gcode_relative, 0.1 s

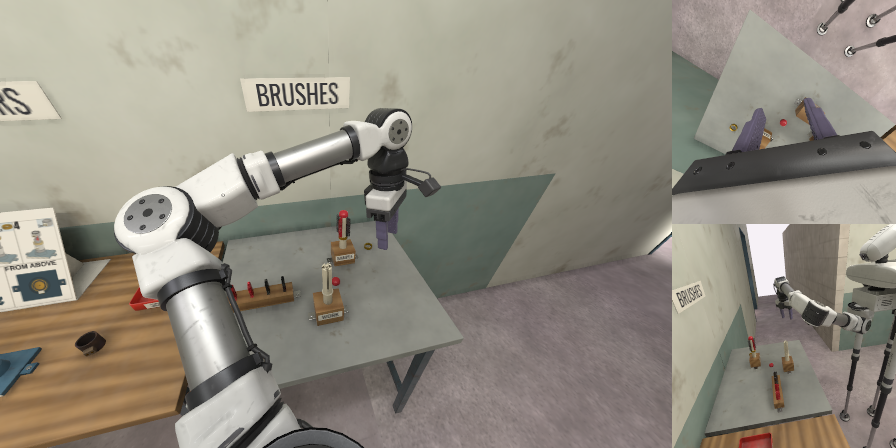R 609 -223 315, -11 -11 -99, -72 69 0, 54. Base. Camera 255 -20 630, 79 -19 -59, -23 -97 0

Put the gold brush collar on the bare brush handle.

G91 G1 X16.6 Y-11.1 Z-13.1 A-1.3 B1.2 C8.8 S54.4
